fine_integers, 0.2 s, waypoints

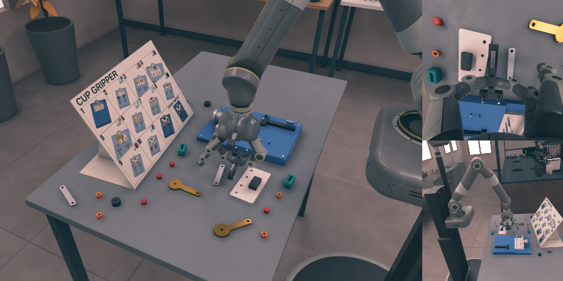R 490 73 56, 0 0 -100, 100 8 0, 11, tips 0 -20 157, 30 100 175, 0 15 160, -30 94 176. Base. Camera 228 822 750, 33 -72 -61, -91 -42 0
49038,7281,5598,-21238,-23117,-54,1107,0,-1986,15736,3034,9960,17466,0,1451,15983,-3034,9429,17621,0,0,0

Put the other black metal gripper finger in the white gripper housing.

47907,2602,6030,-13878,-28149,44,0,0,-1605,15538,3034,9920,17487,0,834,15648,-3034,9418,17624,-1,-1,0
